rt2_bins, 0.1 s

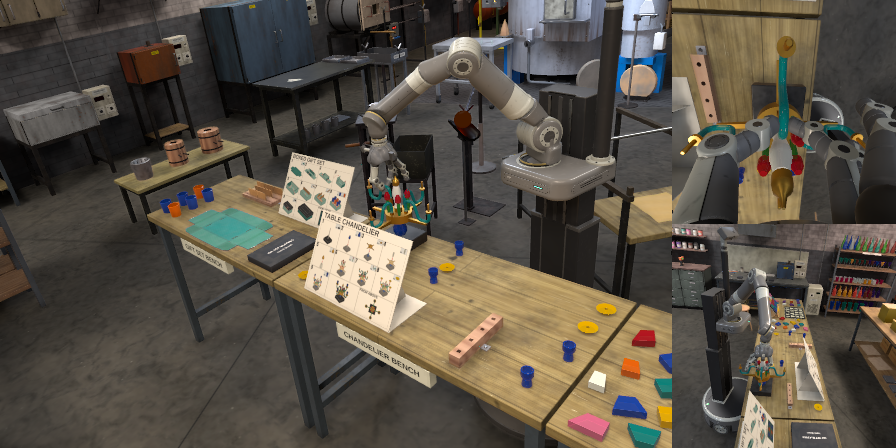R 440 -416 1110, -5 -5 -100, -98 -19 6, 6, tips 0 -16 175, 30 95 176, 0 13 177, -30 94 176. Base. Camera 1508 1206 1958, -40 -79 -46, -85 51 -14

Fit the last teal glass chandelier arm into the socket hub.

0 129 128 126 128 127 129 255 128 128 128 128 128 128 128 128 128 128 128 128 128 128 128
